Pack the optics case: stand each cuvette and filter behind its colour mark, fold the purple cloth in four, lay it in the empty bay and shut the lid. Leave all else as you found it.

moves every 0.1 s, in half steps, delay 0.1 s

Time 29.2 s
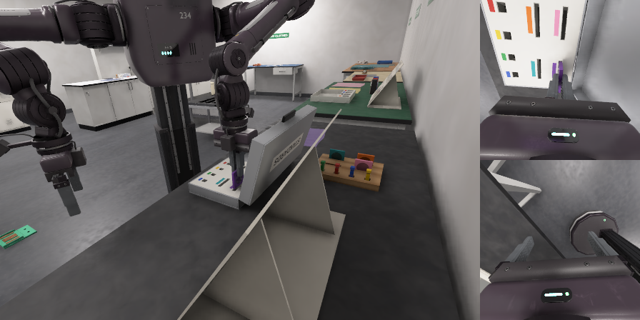C525 R397577370500600500450500587110e336479399 L493579397501600500584499446006e536469443

L498500502
L500502502
L502506502
L504508503
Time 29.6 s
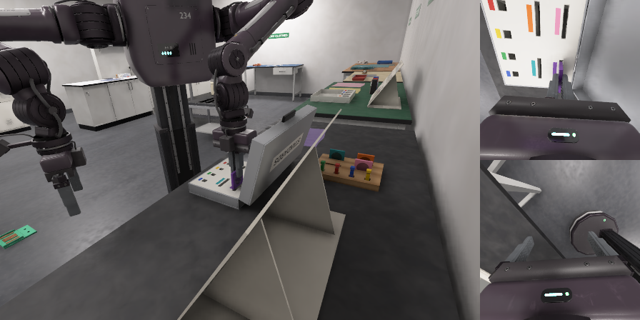C525 R397577370500600500450500587110e336479399 L493580397501600500584499446006e535469443

L501506504
L500506502
L500504502
hold
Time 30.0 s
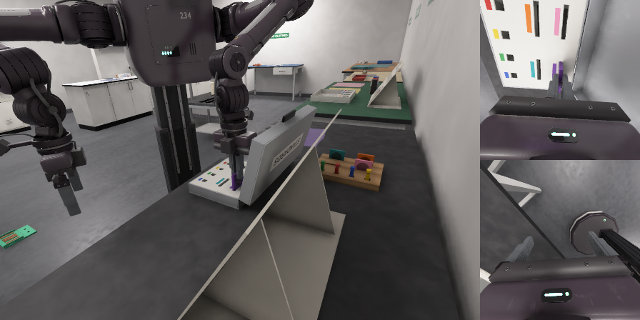C525 R397577370500600500450500587110e336479399 L493581397501600500584499446006e535470442

hold
L502508502
L502514502
L499520504
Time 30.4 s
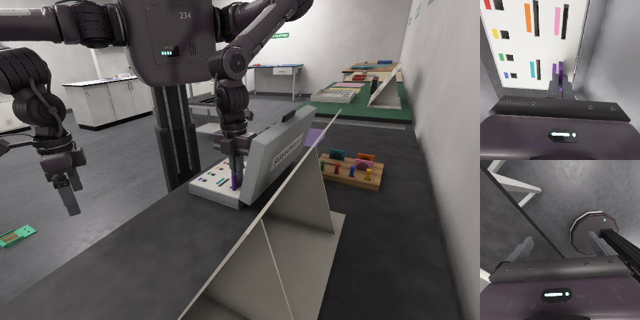C525 R397577370500600500450500587110e336479399 L493582397501600500584499446006e535470442

L499526504
L499526504502500502500
L500522502
L500516502500500500500
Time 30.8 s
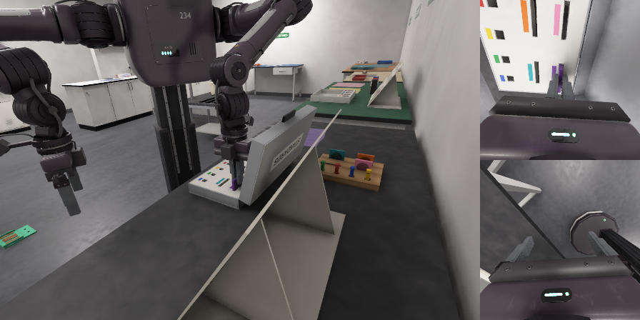C525 R397577370500600500450500587110e336479399 L493585397500600500584500446006e535473442

hold
hold
hold
L501510504
L501506504
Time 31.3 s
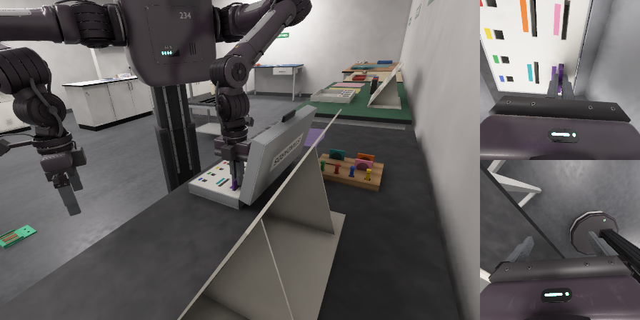C525 R397577370500600500450500587110e336479399 L493586397500600500584500447006e534473441

L499502504
L500500502500500500520
L500498502
hold
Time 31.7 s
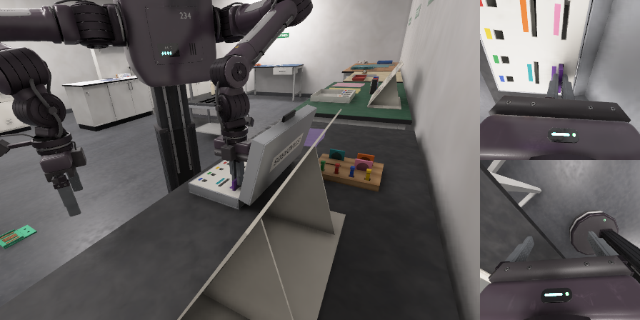C525 R397577370500600500450500587110e336479399 L493586397500600500584500446006e535473442

hold
hold
hold
L501498504
L501486504
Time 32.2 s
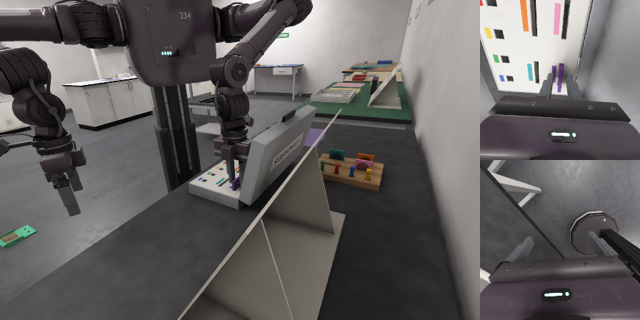C525 R397577370500600500450500587110e336479399 L493585397500600500584500446026e535473442

L502472502
L504446503e506464509
L508424510500502500500e509450516
L521408517500510500500e520440531
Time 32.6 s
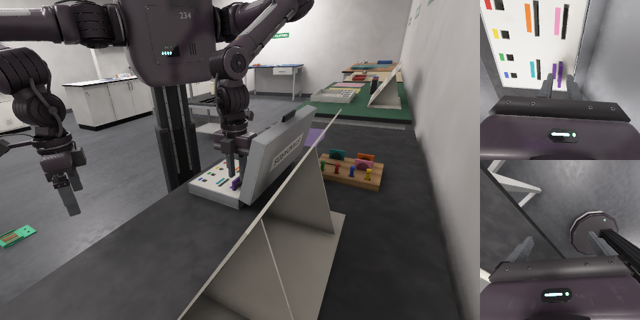C525 R397577370500600500450500587110e336479399 L493579397500600500584500446026e536469443

L530402522500516500500e526438542
L538400524500518500500e527438548
L541402527502518500500e526442554
L548404526502520500500e523446558
